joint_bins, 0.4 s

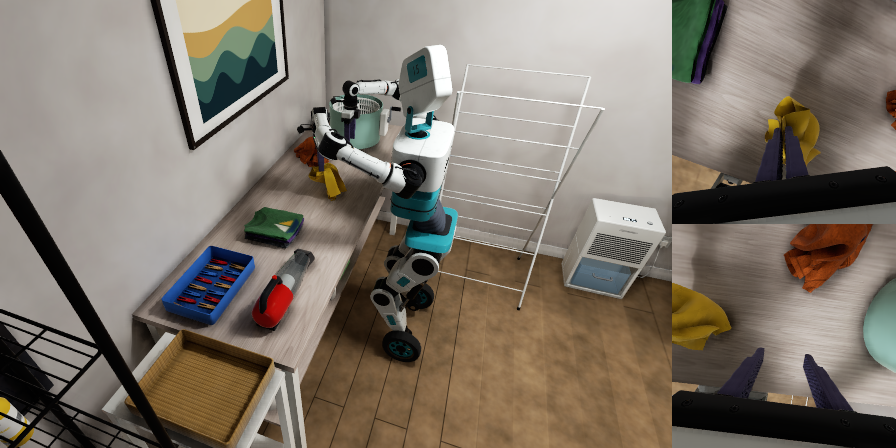R joints 113 48 -93 102 108 -101 55, 437 -230 188, 0 0 -100, 0 -100 0, 67. L joints 116 14 -105 80 -64 87 95, 484 38 163, 0 0 -100, 54 -84 0, 6. Torso joints 334. Base. Camera -154 1512 1111, 28 -73 -62, -93 -36 0

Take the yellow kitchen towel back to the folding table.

123 124 127 127 124 133 129 112 123 149 115 160 118 108 134 14 128 128 128 128
